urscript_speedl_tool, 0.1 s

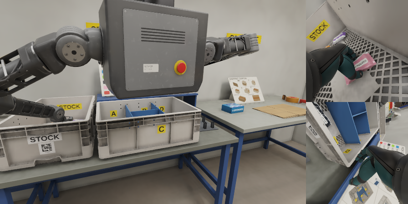R 195 204 1215, -1 76 65, -91 27 -33, 70, tips 15 4 125, 24 89 125, 6 90 126, -10 40 66. L -501 462 865, 0 100 -5, 4 -5 -100, 35, tips 16 -23 123, 21 -74 125, 4 -73 125, -12 -71 122. Base. Camera 497, 0 25 97, 100 -1 0

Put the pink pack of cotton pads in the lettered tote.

speedl(in_tool([0.000, 0.000, 0.000, 0.00, 0.00, 0.00]), a=5) # right
rq_move(69) # right
set_thumb([0.000, 0.000, 0.000]) # right
set_index([0.000, 0.000, 0.000]) # right
set_middle([0.000, 0.000, 0.000]) # right
set_ring([0.000, 0.000, 0.000]) # right
speedl(in_tool([0.000, 0.004, -0.083, 0.00, 0.00, 0.00]), a=5) # left
rq_move(211) # left
set_thumb([-0.002, -0.011, 0.005]) # left
set_index([0.000, 0.000, 0.000]) # left
set_middle([-0.001, 0.012, 0.003]) # left
set_ring([0.000, 0.012, 0.001]) # left
set_base([0.000, 0.000, 0.00])
